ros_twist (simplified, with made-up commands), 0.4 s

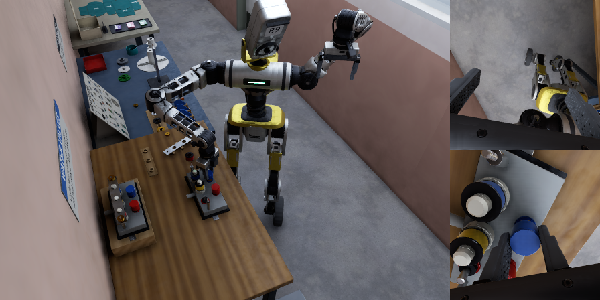R 422 -178 937, 0 0 -100, -92 40 0, 35. L 274 297 1380, 0 0 -100, 0 -100 0, 110. Base. Camera 1439 64 2097, -71 -12 -70, -14 99 -3

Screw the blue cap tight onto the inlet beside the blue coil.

right_twist: {linear: {x: 0.000, y: -0.002, z: -0.001}, angular: {x: 0.00, y: 0.00, z: -2.09}}
right_gripper: {position: 0.029}
left_twist: {linear: {x: 0.000, y: 0.000, z: 0.000}, angular: {x: 0.00, y: 0.00, z: 0.00}}
left_gripper: {position: 0.110}
cmd_vel: {linear: {x: 0.000, y: 0.000}, angular: {z: 0.000}}
